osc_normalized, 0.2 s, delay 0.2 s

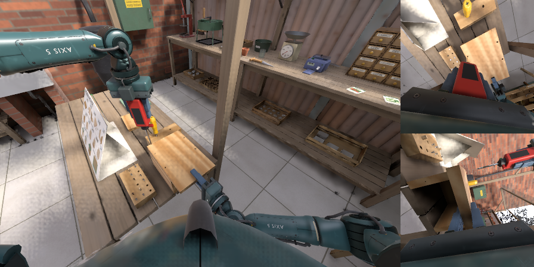R 404 24 129, 78 63 0, 0 0 100, 18. L 508 201 341, 0 -1 -100, 0 -100 1, 42. Base. Head 0 44. Camera 112 0 632, 72 0 -70, 0 -100 0

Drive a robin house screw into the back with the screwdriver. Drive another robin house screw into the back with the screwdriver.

[0.000, 0.000, 0.000, 0.000, 0.000, 0.000, 1.00, -0.081, 0.126, -0.197, 0.000, 0.006, 0.001, 0.42, 0.000, 0.000, 0.000, 0.000, 0.000]
